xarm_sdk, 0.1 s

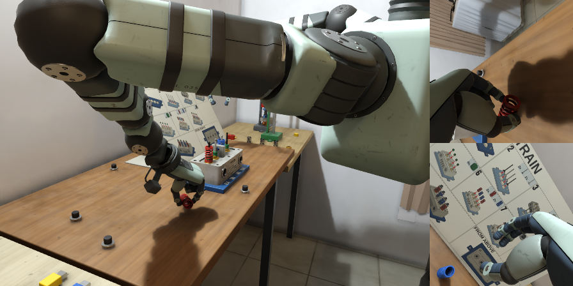R 662 -151 191, 0 0 -100, 86 52 0, 34, tips 12 16 104, 20 63 105, 5 63 105, -8 34 55. L 377 203 30, 31 -12 -94, 35 94 0, 11, tips 13 -23 104, 13 -55 105, 5 -37 60, -8 -34 53. Base. Camera -137 584 350, 72 -64 -27, -66 -75 3
right.set_servo_cartesian([661.9, -150.8, 191.3, 179.8, -0.1, 121.0])
right.set_gripper_position(361)
right.move_thumb(12.0, 16.0, 104.2)
right.move_index(20.0, 62.8, 105.2)
right.move_middle(5.1, 62.9, 104.9)
right.move_ring(-8.0, 33.6, 55.3)
left.set_servo_cartesian([377.5, 202.7, 29.8, -179.8, 19.6, 159.7])
left.set_gripper_position(111)
left.move_thumb(12.7, -22.6, 104.4)
left.move_index(12.6, -54.6, 105.4)
left.move_middle(5.2, -36.7, 59.8)
left.move_ring(-8.4, -33.8, 52.9)
base.move(0.0, 0.0, 0.0)

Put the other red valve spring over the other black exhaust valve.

right.set_servo_cartesian([661.8, -150.9, 191.3, 179.8, -0.2, 121.0])
right.set_gripper_position(359)
right.move_thumb(12.2, 16.5, 104.4)
right.move_index(20.0, 62.9, 105.1)
right.move_middle(5.0, 62.9, 104.9)
right.move_ring(-8.0, 33.6, 55.4)
left.set_servo_cartesian([381.5, 203.3, 36.8, -180.1, 13.0, 166.8])
left.set_gripper_position(0)
left.move_thumb(13.0, -24.6, 104.0)
left.move_index(12.9, -52.0, 105.5)
left.move_middle(5.2, -36.7, 59.6)
left.move_ring(-8.4, -33.8, 53.6)
